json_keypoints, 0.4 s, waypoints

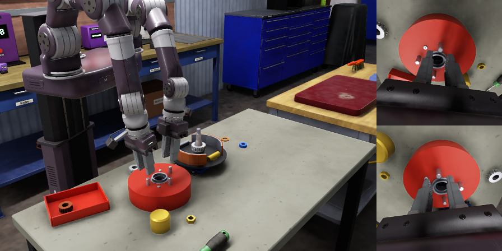R 373 -240 120, 5 15 -99, -94 34 0, 30. L 407 -142 121, -5 -14 -99, 94 -33 0, 25. Base. Camera 869 -1058 668, -36 84 -40, 92 39 -1
{"right": {"points": [367.6, -258.0, 238.6, 396.7, -248.8, 120.0, 350.0, -232.1, 120.2]}, "left": {"points": [413.4, -124.5, 239.8, 428.8, -149.4, 121.2, 386.1, -134.3, 121.1]}, "base": [0.0, 0.0, 0.000]}

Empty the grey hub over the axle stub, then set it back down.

{"right": {"points": [372.1, -248.0, 186.6, 398.7, -237.9, 67.9, 356.7, -223.0, 68.2]}, "left": {"points": [411.1, -134.4, 188.0, 426.9, -158.6, 69.4, 384.2, -143.4, 69.2]}, "base": [0.1, 0.1, 0.000]}
